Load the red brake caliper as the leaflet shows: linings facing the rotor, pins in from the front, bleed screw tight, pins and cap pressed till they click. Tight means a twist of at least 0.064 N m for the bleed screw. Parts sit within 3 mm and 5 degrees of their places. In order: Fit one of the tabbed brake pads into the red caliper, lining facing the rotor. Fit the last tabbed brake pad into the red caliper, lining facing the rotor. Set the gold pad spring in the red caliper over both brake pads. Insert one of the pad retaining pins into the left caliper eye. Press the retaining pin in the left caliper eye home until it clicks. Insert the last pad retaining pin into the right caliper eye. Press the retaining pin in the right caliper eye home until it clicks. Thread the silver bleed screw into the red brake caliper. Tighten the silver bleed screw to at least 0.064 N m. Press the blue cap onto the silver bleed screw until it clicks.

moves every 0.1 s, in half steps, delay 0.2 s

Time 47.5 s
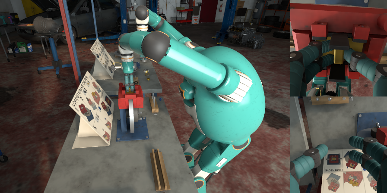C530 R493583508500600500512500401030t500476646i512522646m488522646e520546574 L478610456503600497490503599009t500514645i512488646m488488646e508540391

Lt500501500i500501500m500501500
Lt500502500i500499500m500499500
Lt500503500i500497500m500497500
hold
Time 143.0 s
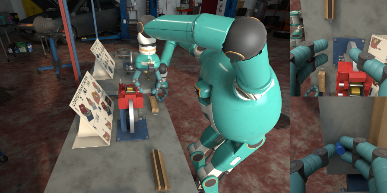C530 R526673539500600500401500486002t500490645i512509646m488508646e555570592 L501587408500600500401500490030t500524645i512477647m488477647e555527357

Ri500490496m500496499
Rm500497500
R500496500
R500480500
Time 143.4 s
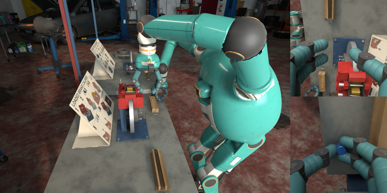C530 R527673539500600500401500486000t500491644i512509646m488505645e555570592 L501587408500600500401500490030t500524645i512477647m488477647e555527357

R498458498
R486434484500490500500
R472416468500480500500
R459408453500472502500
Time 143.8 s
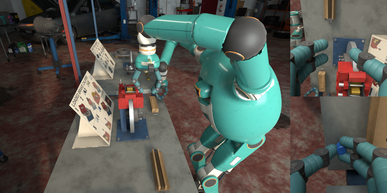C530 R526666539500600500401500485000t500491644i512509646m488506646e557566593 L501587408500600500401500490030t500524645i512477647m488477647e555527357

R453404442500464502500
R447406437498458502500
R444408435498454502500e444480463
R442410432500450502500e439478458
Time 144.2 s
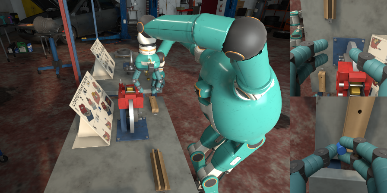C530 R516645528498600500407498462000t500491644i512509646m488506646e551563589 L501587408500600500401500490030t500524645i512477647m488477647e555527357

R440410430500448502500
R440414430498448502500
R438416430496446501500
R438418428498444502500
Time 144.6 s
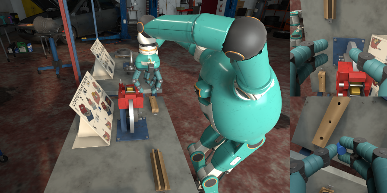C530 R503625513497600498428497430000t500491644i512509646m488506646e537559579 L501587408500600500401500490030t500524645i512477647m488477647e555527357

R437420426498446502500
R435422426496448501500
R433424423496450501500e452476416
R431428421498454504500
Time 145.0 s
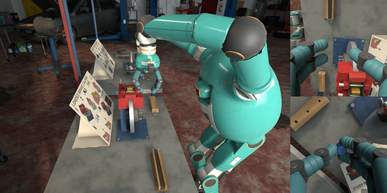C530 R489607497498600494463494407000t500491644i512509646m488506646e524556564 L501587408500600500401500490030t500524645i512477647m488477647e555527357

R429436419498456502500
R428458417498462502500
R431482421498470502500
R452512448498478502500
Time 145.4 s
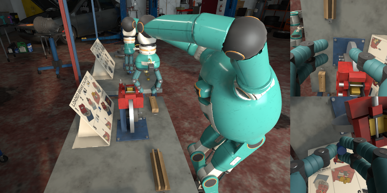C530 R473592480501600492497492400000t500491644i512509646m488506646e514552541 L501587408500600500401500490030t500524645i512477647m488477647e555527357

R477532477500488502500
R491526495500496502500
hold
hold
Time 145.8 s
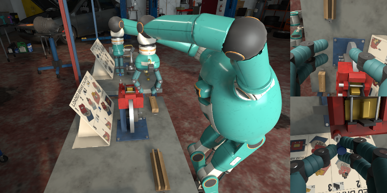C530 R464595470502600491511491401000t500491644i512509646m488506646e510555531 L501587408500600500401500490030t500524645i512477647m488477647e555527357

R500500500500500502500
hold
hold
R500510502499500496500
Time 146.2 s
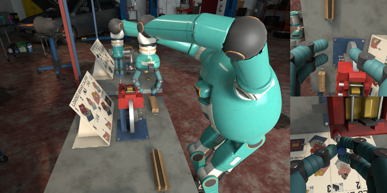C530 R464596470501600491511491401000t500491644i512509646m488506646e510555531 L501587408500600500401500490030t500524645i512477647m488477647e555527357

R500520504499500494500
R500524504
R500522502500500498500
R500518500e498502500
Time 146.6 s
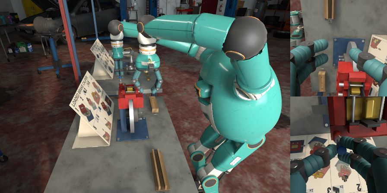C530 R464599470504599490511490401000t500491644i512509646m488506646e510557532 L501587408500600500401500490030t500524645i512477647m488477647e555527357

R500518500
R500514500
R500514500
hold
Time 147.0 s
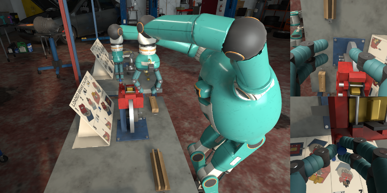C530 R464602471504599490511490401000t500491644i512509646m488505646e510558532 L501587408500600500401500490030t500524645i512477647m488477647e555527357

R498512500
hold
Rt500507497
R498500500500500500500
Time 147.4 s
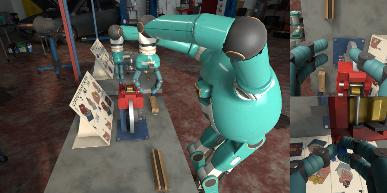C530 R464603471504599490511490401000t500491644i512509646m488505646e510558532 L501587408500600500401500490030t500524645i512477647m488477647e555527357

hold
hold
hold
R500500500i500489495
hold
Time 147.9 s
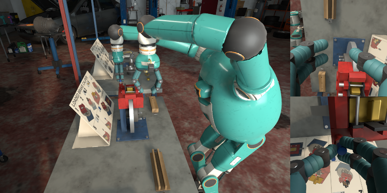C530 R464602471504599490511490401000t500491644i512509646m488505646e510558532 L501587408500600500401500490030t500524645i512477647m488477647e555527357

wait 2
Rt500506498i500489496
Rt500503499i500495498m500498499
Rt500500499i500501500m500501500
Rt500499500i500502500m500502500
Rt500497500i500503500m500503500
Rt500496500i500503500m500504500
Rt500496500i500503500m500504500
Rt500499500i500503500m500505501
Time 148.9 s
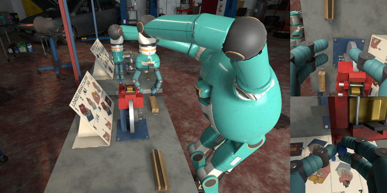C530 R464602471504599490511490401004t500489644i512512646m488507646e510558532 L501587408500600500401500490030t500524645i512477647m488477647e555527357

Rt500501500i500501500
R500490500t500496501i500505500m500511501
R500474500t500498501i500501500m500509500
R503456512502500500500t500490501i500508500m500512500
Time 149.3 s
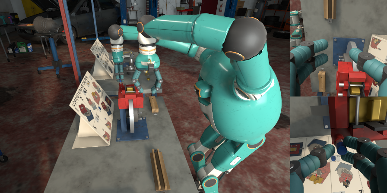C530 R464602471504599490511490401009t500487644i512515646m488511646e510558532 L501587408500600500401500490030t500524645i512477647m488477647e555527357

R504442533504500500500m500507500
R508452569506500503500m500504500
R514480602508500503500e523488579
R515502621510500503500e533494595
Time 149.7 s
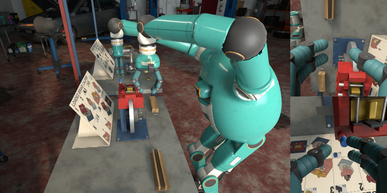C530 R465592476503600492511492401027t500478645i512521646m488523646e512553536 L501587408500600500401500490030t500524645i512477647m488477647e555527357

R515506621508500503500t500499500
R514506600506500503500
R510502570506500501500
R505502539
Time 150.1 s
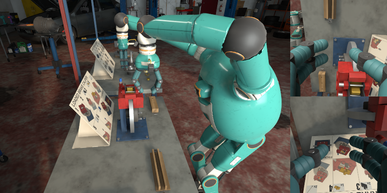C530 R468592501500600498511498401030t500476645i512523646m488523646e520553556 L501587409500600500401500490030t500524645i512477647m488477647e555527356

R500500514
R500500502
hold
hold
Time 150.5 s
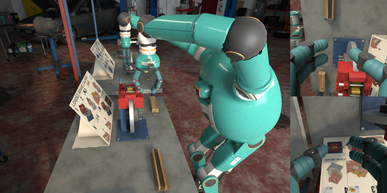C530 R470592509500600500511500401030t500476645i512523646m488523646e521553559 L501587408500600500401500490030t500524645i512477647m488477647e555527356

hold
hold
hold
hold
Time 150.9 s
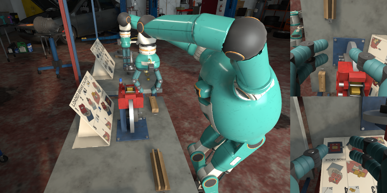C530 R470592509500600500511500401030t500476645i512523646m488523646e521553559 L501587408500600500401500490030t500524645i512477647m488477647e555527357

hold
hold
hold
hold
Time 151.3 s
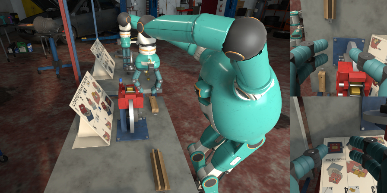C530 R470592509500600500511500401030t500476645i512523646m488523646e521553559 L501587408500600500401500490030t500524645i512477647m488477647e555527357

done
